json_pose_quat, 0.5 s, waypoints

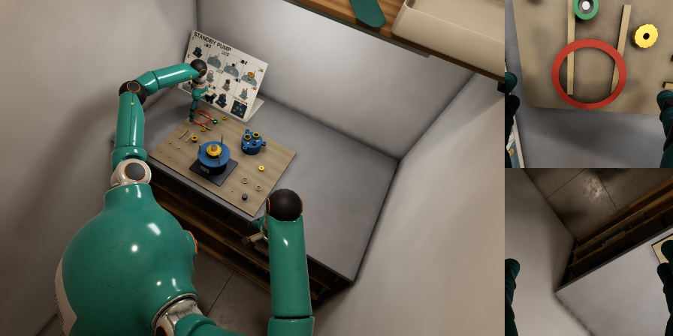R 325 -180 358, 0 0 -100, 0 100 0, 126, tips 0 -75 146, 12 74 147, -12 74 147. L 483 614 76, 1 0 -100, -86 -51 -1, 126, tips 0 74 146, 12 -73 147, -12 -74 146. Base. Camera 72 -377 1145, 36 45 -82, 87 -49 11
{"right": {"position": [0.325, -0.180, 0.358], "rotation": [0.000, 0.000, 1.000, 0.000], "gripper": 0.126, "thumb": [0.000, -0.075, 0.146], "index": [0.012, 0.074, 0.147], "middle": [-0.012, 0.074, 0.147]}, "left": {"position": [0.483, 0.614, 0.076], "rotation": [0.003, -0.870, 0.493, -0.006], "gripper": 0.126, "thumb": [0.000, 0.074, 0.146], "index": [0.012, -0.073, 0.147], "middle": [-0.012, -0.074, 0.146]}, "base": [0.000, 0.000, 0.000]}

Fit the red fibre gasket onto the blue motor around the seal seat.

{"left": {"position": [0.478, 0.619, 0.075], "rotation": [0.000, -0.932, 0.362, -0.008], "gripper": 0.103, "thumb": [0.000, 0.060, 0.146], "index": [0.012, -0.058, 0.147], "middle": [-0.012, -0.058, 0.147]}}
